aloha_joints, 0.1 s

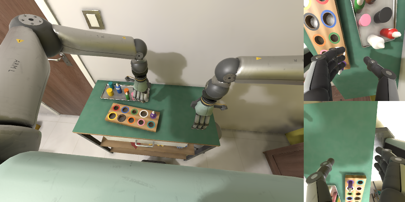R joints 104 45 -116 125 -72 0 -12, 415 -205 941, -1 0 -100, -100 0 1, 105, tips 0 -62 145, 23 60 147, 0 60 147, -23 60 147. L joints 99 21 -114 93 -68 8 -38, 539 97 927, 0 -1 -100, 94 -35 0, 46, tips 0 33 145, 23 -31 147, 0 -31 147, -23 -31 147. Torso joints 778. Base. Head 5 56. Camera 126 6 1493, 55 5 -83, 9 -100 0
[1.736, 0.364, -1.992, 1.631, -1.189, 0.137, -0.672, 0.37, 0.000, 0.033, 0.145, 0.023, -0.031, 0.147, 0.000, -0.031, 0.147, -0.023, -0.031, 0.147, 1.810, 0.777, -2.018, 2.187, -1.251, -0.008, -0.203, 0.83, 0.000, -0.062, 0.145, 0.023, 0.060, 0.147, 0.000, 0.060, 0.147, -0.023, 0.060, 0.147, 0.778, 0.000, 0.000, 0.000, 0.088, 0.977]

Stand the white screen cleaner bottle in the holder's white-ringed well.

[1.736, 0.320, -2.011, 1.483, -1.185, 0.192, -0.766, 0.40, 0.000, 0.035, 0.145, 0.023, -0.034, 0.147, 0.000, -0.033, 0.147, -0.023, -0.033, 0.147, 1.812, 0.778, -2.017, 2.189, -1.252, -0.006, -0.203, 0.84, 0.000, -0.062, 0.145, 0.023, 0.060, 0.147, 0.000, 0.060, 0.147, -0.023, 0.060, 0.147, 0.777, 0.000, 0.000, 0.000, 0.088, 0.977]
